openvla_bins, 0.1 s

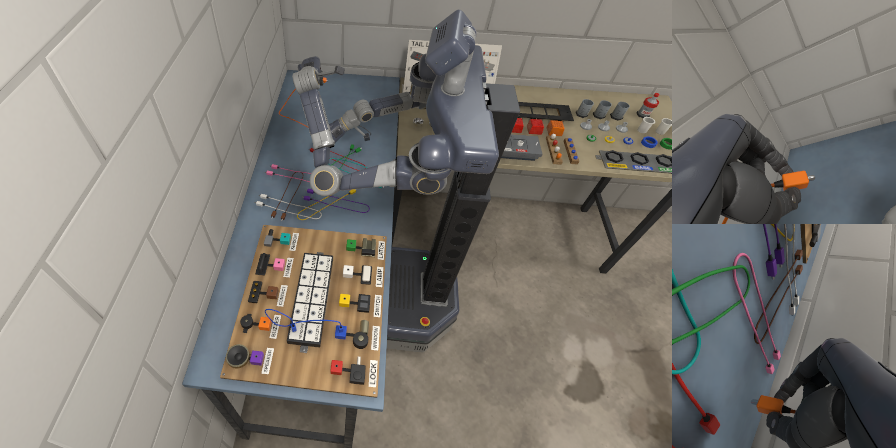R -77 -339 1782, -69 8 72, -45 73 -52, 2, tips 15 33 124, 16 56 125, 7 45 63, -10 42 56, -22 42 51. L -54 -507 1485, 19 15 97, 18 97 -18, 2, tips 15 -34 124, 16 -57 125, 6 -45 62, -10 -43 56, -22 -42 51. Base. Camera 1289, 0 -61 -79

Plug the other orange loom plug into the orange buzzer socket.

119 136 115 132 124 121 0 128 128 128 128 128 128 128 128 128 128 128 128 128 128 128 126 150 127 121 113 144 0 128 128 128 128 128 128 128 128 128 128 128 128 128 128 128 128 128 128
